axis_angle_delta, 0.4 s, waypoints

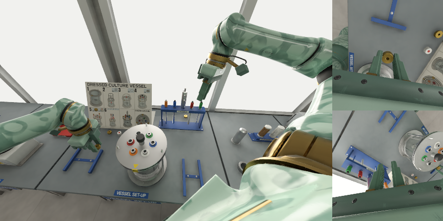R 348 -363 1161, 0 24 -97, -25 94 23, 18. L 516 66 962, 0 -1 -100, 81 -59 1, 24. Base. Head -34 42. Camera 126 -47 1410, 62 -41 -67, -55 -83 0

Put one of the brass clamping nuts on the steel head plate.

right position: 0.0 0.0 0.0; rotation: -1.00 -0.08 -0.04 0.1
left position: -4.4 0.1 7.1; rotation: 0.00 0.02 1.00 30.2; gripper: 0.0
base: 0.0 0.0 0.0
